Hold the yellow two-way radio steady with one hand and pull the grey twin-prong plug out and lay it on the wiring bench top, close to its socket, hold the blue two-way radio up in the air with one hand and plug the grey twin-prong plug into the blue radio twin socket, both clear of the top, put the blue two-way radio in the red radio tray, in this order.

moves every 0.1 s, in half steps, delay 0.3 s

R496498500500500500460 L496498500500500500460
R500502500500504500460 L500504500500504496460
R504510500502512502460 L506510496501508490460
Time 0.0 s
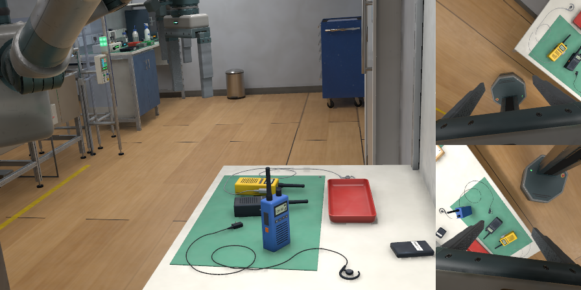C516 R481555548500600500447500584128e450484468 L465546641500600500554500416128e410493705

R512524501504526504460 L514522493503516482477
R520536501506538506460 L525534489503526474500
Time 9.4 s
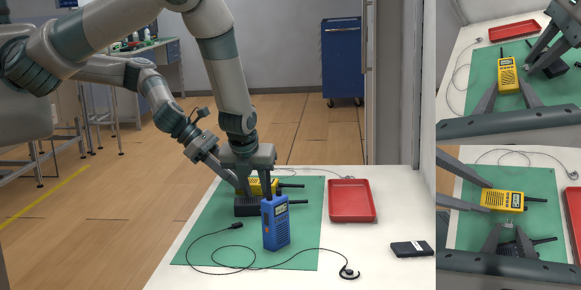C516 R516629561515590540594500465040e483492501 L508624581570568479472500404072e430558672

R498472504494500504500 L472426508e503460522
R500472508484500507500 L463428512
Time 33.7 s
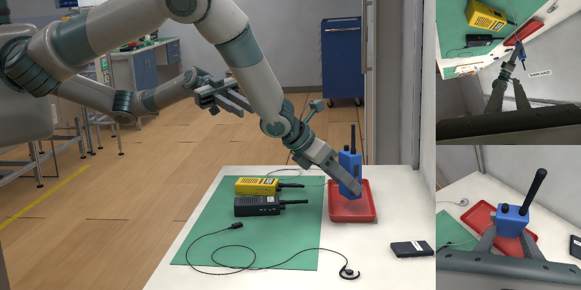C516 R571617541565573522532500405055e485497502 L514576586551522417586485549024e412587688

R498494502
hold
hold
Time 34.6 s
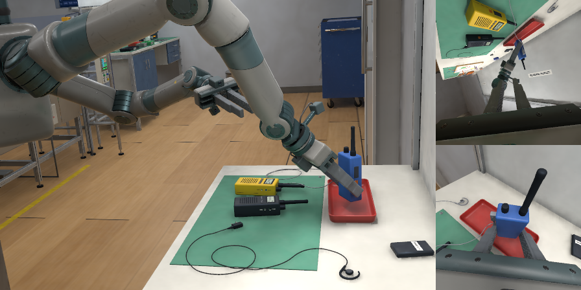C516 R571620542565573522532500405055e486499502 L514576586551522417586485549024e412587688

R496512500
R496510500
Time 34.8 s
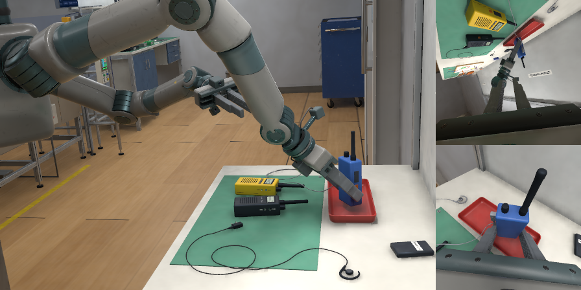C516 R571622542565573522532500405055e486501502 L514576586551522417586485549024e412587688

R496506502
hold
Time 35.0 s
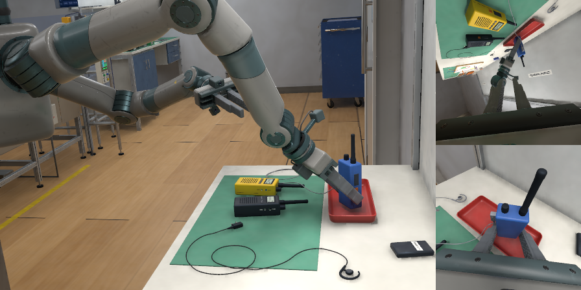C516 R571623542565573522532500405055e487503501 L514576586551522417586485549024e412587688

hold
hold
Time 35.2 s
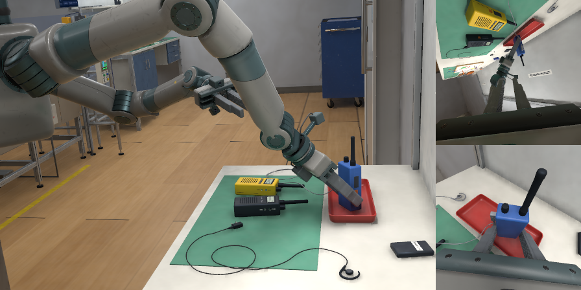C516 R571624542565573522532500405055e487504501 L514576586551522417586485549024e412587688

R496500500500500500525
hold
hold
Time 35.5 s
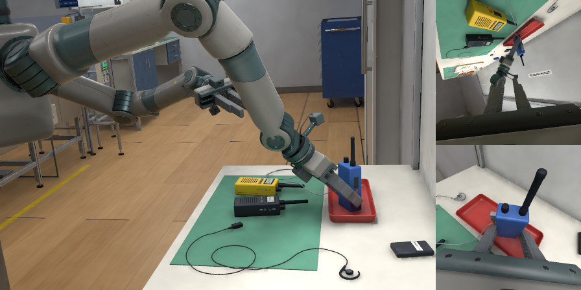C516 R571624542565573522532500405055e487504501 L514576586551522417586485549024e412587688

R496496500
R482482497
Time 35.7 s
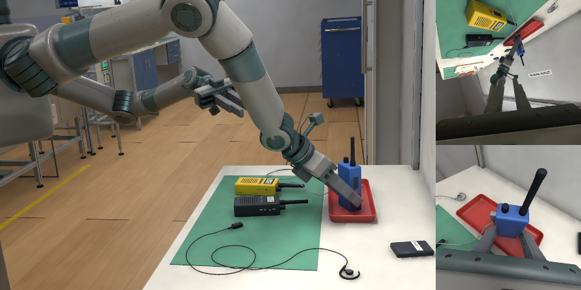C516 R570625542565573522532500405079e487504501 L514576586551522417586485549024e412587688

R466464492
R451444487
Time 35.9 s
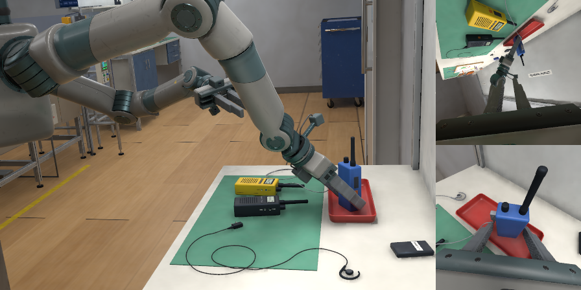C516 R571625542565573522531500405080e487504501 L514576586551522417586485549024e412587688

R441430481
R435418478
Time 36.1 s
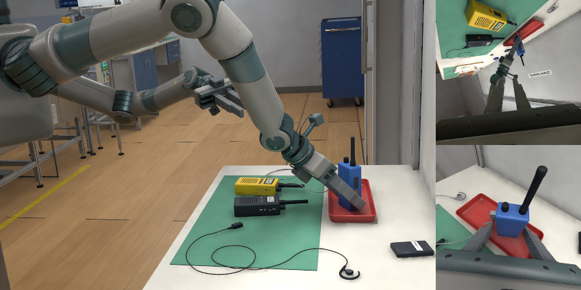C516 R569624541565573522531500405080e486502500 L514576586551522417586485549024e412587688

R433406478
R433396480
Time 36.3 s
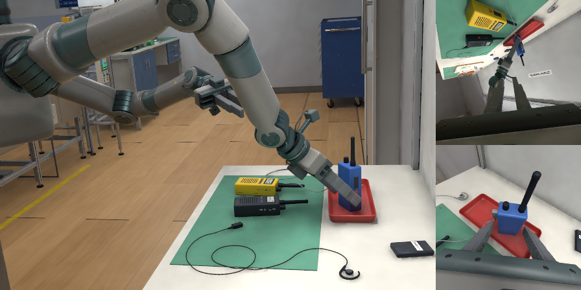C516 R566620540565573522532500405080e483497498 L514576586551521417586485549024e412587688

R435392480
R445404483
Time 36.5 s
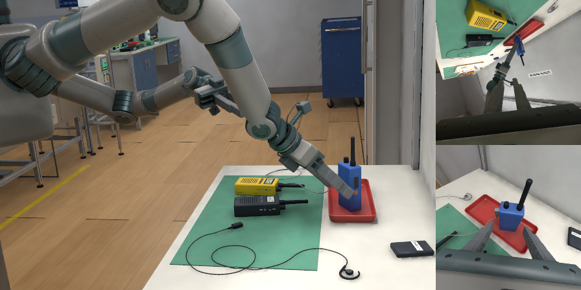C516 R561613539565573522532500405080e479490495 L514576586551521417586485549024e412587688

R457424486
R474452491
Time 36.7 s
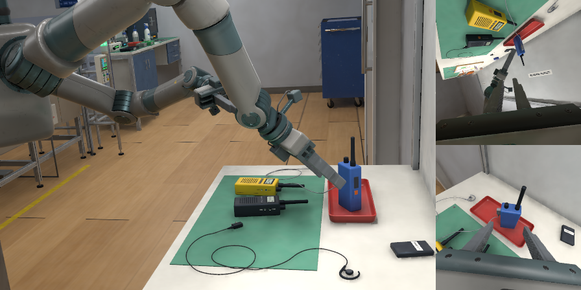C516 R556605537565573522532500405080e473482494 L514576586551521417586485549024e412587688

hold
hold
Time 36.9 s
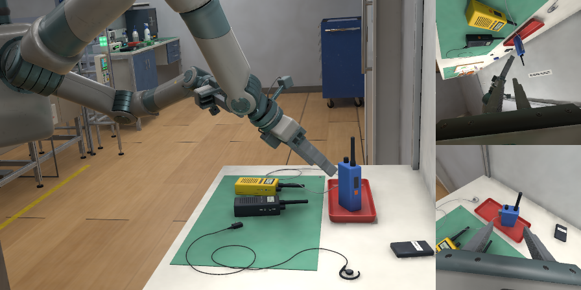C516 R552598536565573522532500405080e469476493 L514576586551521417586485549024e412587688

R496494502
hold
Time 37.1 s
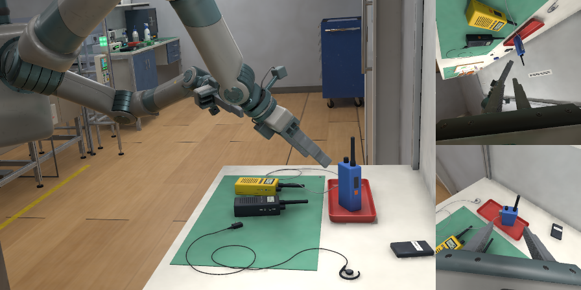C516 R550594535565573522532500405080e467474493 L514576586551521417586485549024e412587688

hold
R496496500
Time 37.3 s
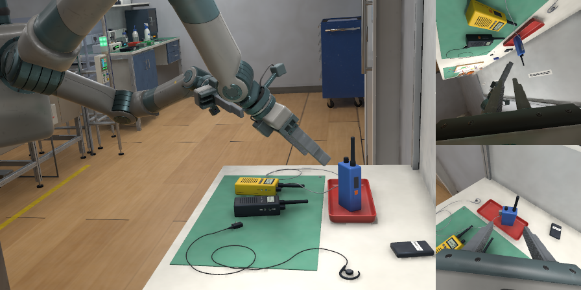C516 R550594535565573522532500405080e467473493 L514576586551522417586485549024e412587688

hold
hold
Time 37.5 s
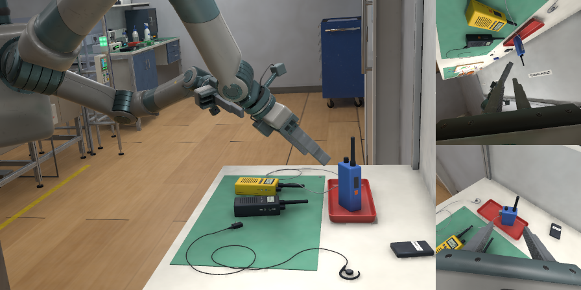C516 R549594535565573522532500405080e467473493 L514576586551522417586485549024e412587688

hold
hold
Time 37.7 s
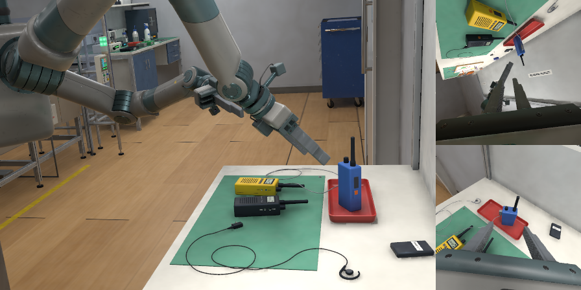C516 R549594535565573522531500405080e466473493 L514576586551522417586485549024e412587688

hold
hold
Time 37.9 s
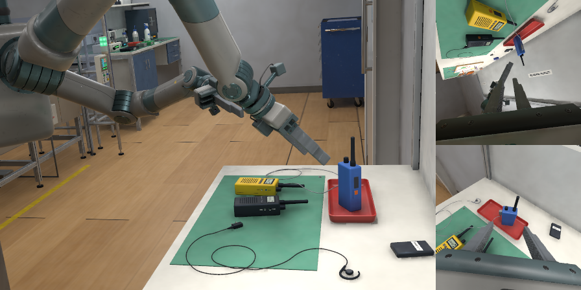C516 R549594535565573522532500405080e466473493 L514576586551522417586485549024e412587688

hold
hold
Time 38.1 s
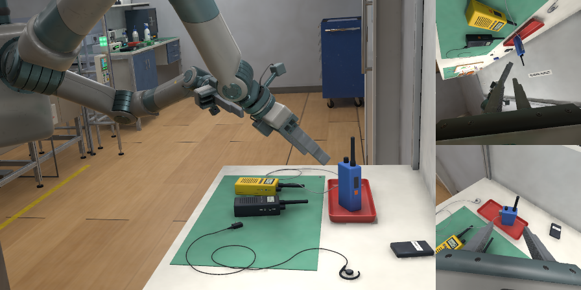C516 R549594535565573522532500405080e466473493 L514576586551522417586485549024e412587688

hold
hold
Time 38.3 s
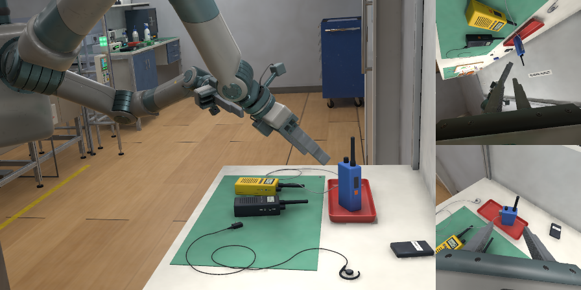C516 R549594535565573522532500405080e466473493 L514576586551522417586485549024e412587688

done
